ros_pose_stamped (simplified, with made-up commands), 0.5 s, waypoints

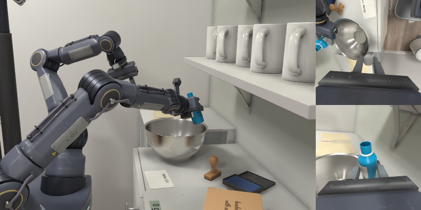R 518 395 220, 40 86 -32, 89 -29 35, 44. L 265 364 283, 30 25 -92, -94 -5 -32, 29. Camera 531 -839 526, -13 96 -23, 99 13 1
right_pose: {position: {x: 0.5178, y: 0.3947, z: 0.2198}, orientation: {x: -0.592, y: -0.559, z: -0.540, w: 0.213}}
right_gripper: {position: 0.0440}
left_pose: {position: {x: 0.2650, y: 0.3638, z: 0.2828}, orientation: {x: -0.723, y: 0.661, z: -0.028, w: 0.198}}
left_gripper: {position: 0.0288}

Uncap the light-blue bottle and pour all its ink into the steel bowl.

right_pose: {position: {x: 0.5255, y: 0.4190, z: 0.2153}, orientation: {x: -0.567, y: -0.581, z: -0.546, w: 0.208}}
right_gripper: {position: 0.0385}
left_pose: {position: {x: 0.2651, y: 0.3634, z: 0.2829}, orientation: {x: -0.723, y: 0.662, z: -0.029, w: 0.198}}
left_gripper: {position: 0.0228}
